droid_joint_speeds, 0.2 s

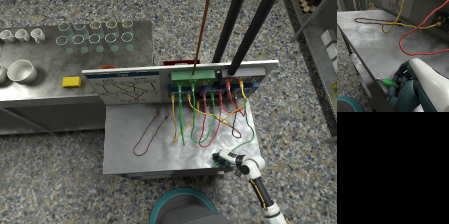R joints -12 30 107 64 -63 -12, 349 -229 840, -18 43 -88, 92 39 0, 2, tips 18 35 105, 18 58 107, 7 44 63, -10 41 57, -21 41 51. Torso joints 444. Base. Camera 271 55 2003, 35 -8 -93, -24 -97 -1

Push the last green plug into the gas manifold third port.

[-0.23, 0.70, 0.60, 0.12, 0.02, 0.96, 1.00, -0.001, -0.007, 0.004, 0.000, 0.002, 0.006, 0.000, 0.000, 0.000, 0.000, 0.000, 0.000, 0.000, 0.000, 0.000, 0.000, 0.000, 0.000, 0.00]
